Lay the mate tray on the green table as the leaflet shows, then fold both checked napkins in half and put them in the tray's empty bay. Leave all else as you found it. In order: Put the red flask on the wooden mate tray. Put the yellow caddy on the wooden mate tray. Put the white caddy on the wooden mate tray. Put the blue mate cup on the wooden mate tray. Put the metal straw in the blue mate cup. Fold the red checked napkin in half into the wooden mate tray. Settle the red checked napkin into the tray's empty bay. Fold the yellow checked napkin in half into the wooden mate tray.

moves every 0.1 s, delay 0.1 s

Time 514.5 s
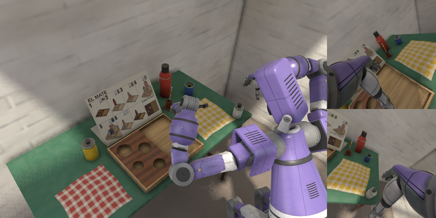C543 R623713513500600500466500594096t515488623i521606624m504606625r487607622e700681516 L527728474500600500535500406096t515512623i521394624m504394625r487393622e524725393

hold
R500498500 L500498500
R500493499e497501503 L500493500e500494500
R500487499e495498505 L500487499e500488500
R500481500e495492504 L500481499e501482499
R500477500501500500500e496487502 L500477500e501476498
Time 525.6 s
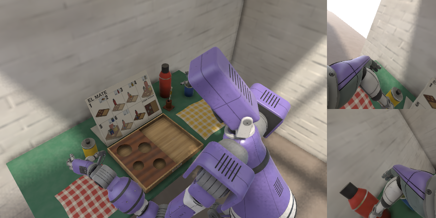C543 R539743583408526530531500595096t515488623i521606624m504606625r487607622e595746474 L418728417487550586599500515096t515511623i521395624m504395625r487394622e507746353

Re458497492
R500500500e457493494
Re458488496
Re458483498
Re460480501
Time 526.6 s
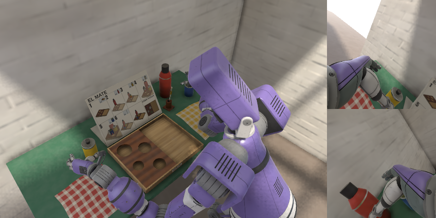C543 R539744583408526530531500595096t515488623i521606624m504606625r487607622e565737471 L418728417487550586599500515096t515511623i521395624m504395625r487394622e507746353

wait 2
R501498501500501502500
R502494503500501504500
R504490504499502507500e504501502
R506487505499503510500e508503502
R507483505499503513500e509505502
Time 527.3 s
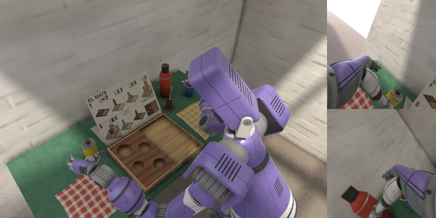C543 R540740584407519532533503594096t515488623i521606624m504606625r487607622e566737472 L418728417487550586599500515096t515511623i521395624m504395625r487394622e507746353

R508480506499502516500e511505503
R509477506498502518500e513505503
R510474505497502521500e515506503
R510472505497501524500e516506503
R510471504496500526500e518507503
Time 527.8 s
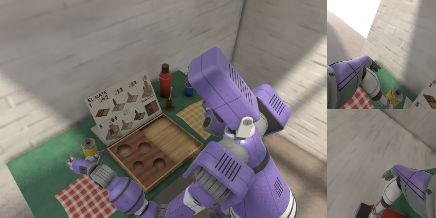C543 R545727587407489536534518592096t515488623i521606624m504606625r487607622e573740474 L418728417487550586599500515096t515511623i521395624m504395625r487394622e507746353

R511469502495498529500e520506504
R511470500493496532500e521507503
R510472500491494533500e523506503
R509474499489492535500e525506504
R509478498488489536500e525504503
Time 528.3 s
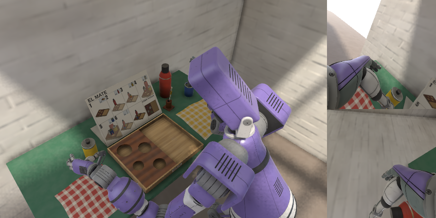C543 R551709588424445535509544589096t515488623i521606624m504606625r487607622e585743476 L418729417487550586599500515096t515511623i521395624m504395625r487394622e507746353

R508482497485487538500e525504503
R507485499481485541500e524503503
R508490502478484544500e519501503
R510494505476484548500e514500503
R510498507474483549500e511499502
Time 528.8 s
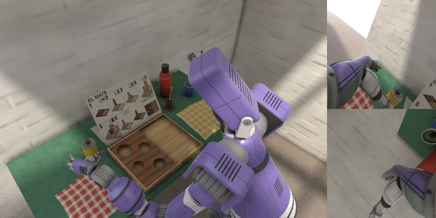C543 R557700588470417546449555566096t515488623i521606624m504606625r487607622e596744478 L418728417487549586599500515096t515511623i521395624m504395625r487394622e507746353

R509503508473482550500e510499503
R507507508472481550500e509499502
R503513508471481550500e509499502
R500515508470480551500
R496520506470480550500
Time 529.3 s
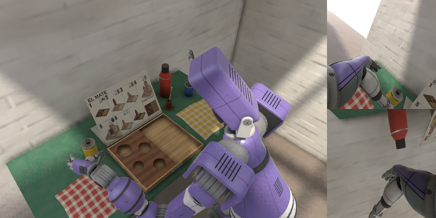C543 R562705594516448584402501520096t515488623i521606624m504606625r487607622e601744479 L418728417487550586599500515096t515511623i521395624m504395625r487394622e507746353

R493522504469481549500
R490523502468481548500
R488522501468482548500
R486522499469484546500
R485522496469485545500
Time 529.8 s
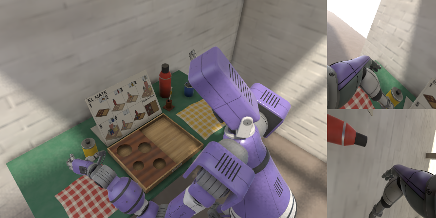C543 R557719596500516599432427512096t515488623i521606624m504606625r487607622e606743481 L418728417487550586599500515096t515511623i521395624m504395625r487394622e507746353

R484522494468486544500
R485520493469488541500e510498503
R485519492469490540500e510498503
R486517492470492537500e509498502
R487515491470493535500e507497502
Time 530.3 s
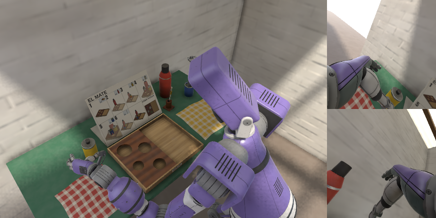C543 R547732592451549572493415553096t515488623i521606624m504606625r487607622e610742482 L418729417487550586599500515096t515511623i521395624m504395625r487394622e507746353

R489514491472494532500e507497501
R490514491473496530500e507498501
R491513492475497526500e506499502
R493511493477498523500e505498502
R494510494480498519500e505498501
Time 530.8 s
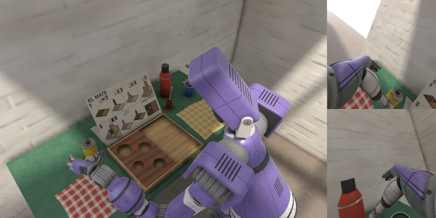C543 R540739586420542542524457587096t515488623i521606624m504606625r487607622e613741482 L418729417487550586599500515096t515511623i521395624m504395625r487394622e507746353

R495509494482499517500e504498501
R496509494484500515500e504499501
R497506496487500512500
R497505497490500508500
R498503498493500506500
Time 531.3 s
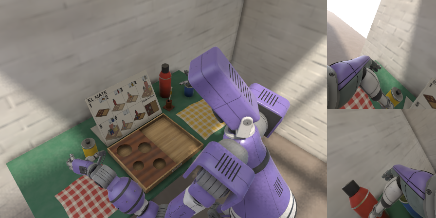C543 R537743583409528531530493595096t515488623i521606624m504606625r487607622e614740483 L418729417487550586599500515096t515511623i521395624m504395625r487394622e507746353

R499502499496500504500
R500501500498500501500
hold
R500500500500500500500
hold
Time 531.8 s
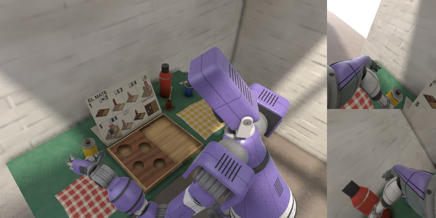C543 R537744582408526529530500595096t515488623i521606624m504606625r487607622e614740483 L418728417487550586599500515096t515511623i521395624m504395625r487394622e507746353

hold
R495501502
R487503504
R477506507
R469509510
R464511512
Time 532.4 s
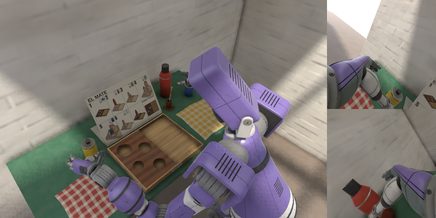C543 R530746584408526529530500595096t515488623i521606624m504606625r487607622e605739485 L418728417487550586599500515096t515511623i521395624m504395625r487394622e507746353

R463511512
R466510510
R470508509
R478506507
R483505506
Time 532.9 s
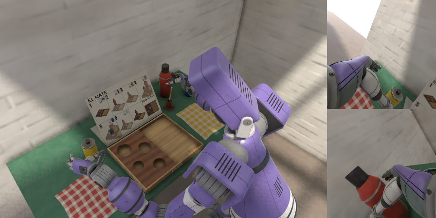C543 R512751590408526529530500595096t515488623i521606624m504606625r487607622e587732490 L418729417487550586599500515096t515511623i521395624m504395625r487394622e507746353

R490503503
hold
R500500500
hold
hold
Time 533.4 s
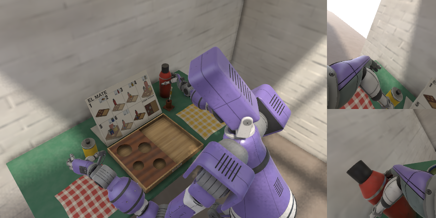C543 R508752591408526529530500595096t515488623i521606624m504606625r487607622e584730491 L418729417487550586599500515096t515511623i521395624m504395625r487394622e507746353

hold
hold
R501501501
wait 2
R500500500
hold
Rt500504501i500496501m500496500r500496500
Rm500495500r500495500
Ri500495501m500495500r500495500
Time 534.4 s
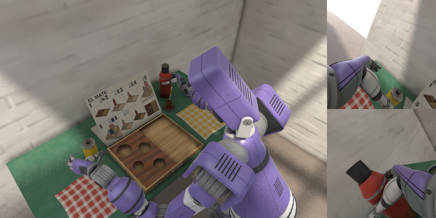C543 R508752591408526529530500595096t515491624i521602625m504603625r488603622e584730492 L418728417487550586599500515096t515511623i521395624m504395625r487394622e507746353

Rt500507500i500494500m500495500r500495500
Rm500495500r500495500
Rt500506500i500496500m500495500r500495500
Rt500506500i500495500m500495500r500495500
Rt500507500i500495500m500495500r500495500
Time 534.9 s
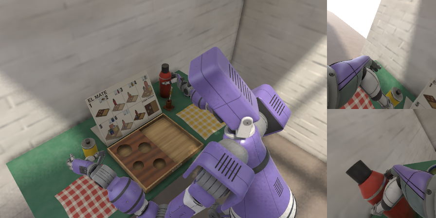C543 R508752591408526529530500595081t515499624i521595625m504596625r488596622e584730492 L418728417487550586599500515096t515511623i521395624m504395625r487394622e507746353

Rt500506500i500499500m500495500r500495500
Rt500501500i500501500m500495500r500495500
Rt500512501i500493501m500497500r500495500
Rt501528499i500484501m500493500r500497500
Rt502541494i499477499m500489499r500495500
Rt502541493r500494500
R500498500i499477499m500488499
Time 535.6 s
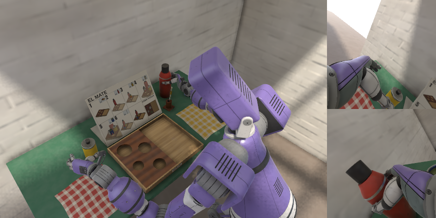C543 R508752591408526529530500595073t515504624i521593625m504593625r487592621e584730492 L418728417487550586599500515096t515511623i521395624m504395625r487394622e507746353

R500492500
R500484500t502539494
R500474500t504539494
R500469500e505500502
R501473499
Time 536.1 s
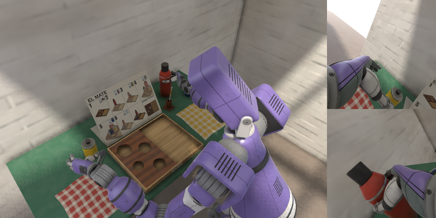C543 R508745591408526529530500595073t511504624i519592625m503593625r487592621e585731491 L418728417487550586599500515096t515511623i521395624m504395625r487394622e507746353

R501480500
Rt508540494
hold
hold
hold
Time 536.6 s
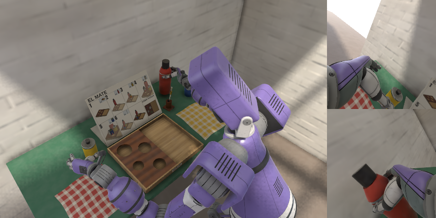C543 R508740591408526529530500595073t513504624i519592625m503592625r487592621e586731492 L418728417487550586599500515096t515511623i521395624m504395625r487394622e507746353

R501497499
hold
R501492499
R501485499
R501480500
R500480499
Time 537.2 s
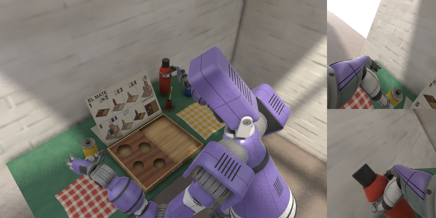C543 R509736591408526529530500595073t513504624i519592625m503592625r487592621e586731492 L418728417487550586599500515096t515511623i521395624m504395625r487394622e507746353

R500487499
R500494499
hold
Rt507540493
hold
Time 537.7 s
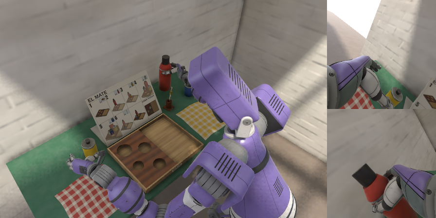C543 R508732591408526529530500595073t514504624i519592625m503592625r487592621e586731492 L418729417487550586599500515096t515511623i521395624m504395625r487394622e507746353

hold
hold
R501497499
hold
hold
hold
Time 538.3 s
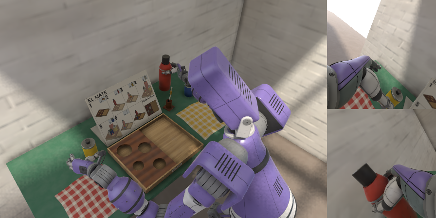C543 R508732591408526529530500595073t515504624i519592625m503592625r487592621e586731492 L418729417487550586599500515096t515511623i521395624m504395625r487394622e507746353

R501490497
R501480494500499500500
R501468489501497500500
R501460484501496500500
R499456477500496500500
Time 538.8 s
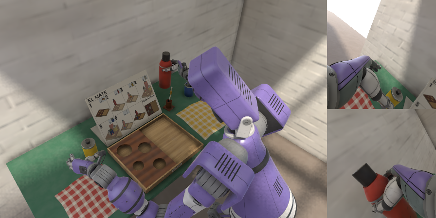C543 R509720587407526526527499596073t515504624i519592625m503592625r487592621e589731492 L418729417487550586599500515096t515511623i521395624m504395625r487394622e507746353

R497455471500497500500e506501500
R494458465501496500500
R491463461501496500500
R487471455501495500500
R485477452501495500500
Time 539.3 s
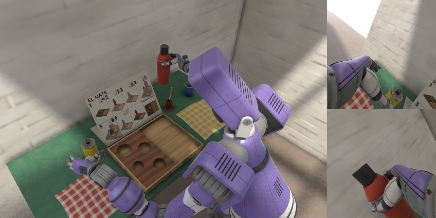C543 R505701568406526521521499598073t515504624i519592625m503592625r487592621e589733491 L418729417487550586599500515096t515511623i521395624m504395625r487394622e507746353

R482487450501494500500i502477500m500489499r500493500
R480493450501493500500e495510487
R479501450500493500500e495511486
R479504451500493500500e494511484
R478510453500492499500
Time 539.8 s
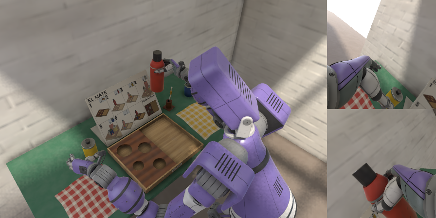C543 R495699541404527510510498599073t515504624i520593625m503592625r487591621e586739483 L418729417487550586599500515096t515511623i521395624m504395625r487394622e507746353

R477511455501491500500
R477515455500491500500t504539493
R478515455500491500500
R478516456500490500500e500509485
R477518457501490500500e501508486
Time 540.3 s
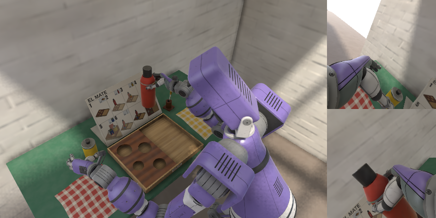C543 R482708517404528494494497600073t514504624i520592625m503592625r487591621e583745472 L418729417487550586599500515096t515511623i521395624m504395625r487394622e507746353

R477519458500490500500e500507487
R477520458500489500500e503503496
R477519458500489500500e503502498
R478520459500489500500e500502496
R478520459500489500500e499499501
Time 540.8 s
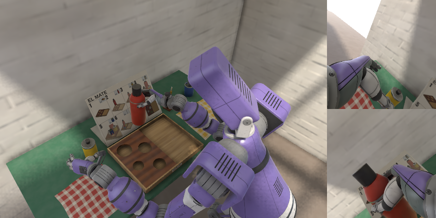C543 R469720493407528476474497597073t514504624i520592625m503592625r487591621e584747468 L418729417487550586599500515096t515511623i521395624m504395625r487394622e507746353

R477520459500489500500e497498501
R477519459500489500500e493499498
R477519460500489500500e491497503
R478518461501489500500e490495503
R481516466501490500500e489496499
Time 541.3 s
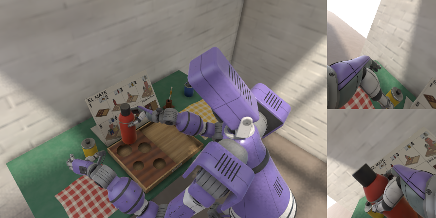C543 R457732471414528458455497589073t514504624i520592625m503592625r486591621e580746468 L418729417487550586599500515096t515511623i521395624m504395625r487394622e507746353

R486512474500492500500e491498497
R492510483500495500500e494499498
R497503492
R500499498500499500500
hold
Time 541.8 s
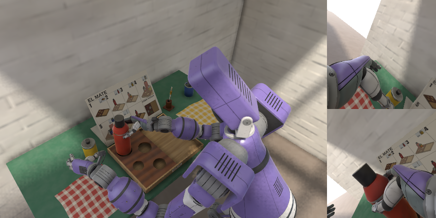C543 R453737462418528451448496585073t514504624i520592625m503592625r486591621e577746467 L418729417487550586599500515096t515511623i521395624m504395625r487394622e507746353

hold
hold
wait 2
R500497501
hold
hold
